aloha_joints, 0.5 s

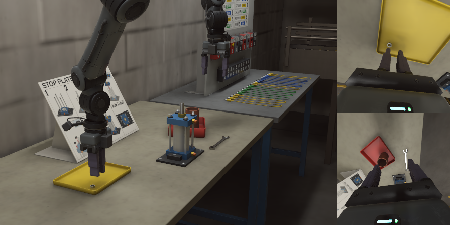R joints 82 63 -124 122 -56 -23 52, 303 -311 255, 0 0 -100, -100 0 0, 76. L joints 51 40 -104 64 -42 -11 -62, 414 345 55, -1 0 -100, 7 -100 0, 20. Torso joints 713. Base. Camera -311 1336 564, 43 -86 -26, -89 -45 1
[0.888, 0.695, -1.812, 1.120, -0.741, -0.184, -1.086, 0.22, 1.436, 1.100, -2.157, 2.127, -0.971, -0.406, 0.916, 0.80, 0.713, 0.000, 0.000, 0.000]

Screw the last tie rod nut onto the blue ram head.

[0.852, 0.679, -1.767, 1.026, -0.726, -0.153, -0.999, 0.22, 1.436, 1.100, -2.157, 2.126, -0.971, -0.405, 0.915, 0.80, 0.713, 0.000, 0.000, 0.000]
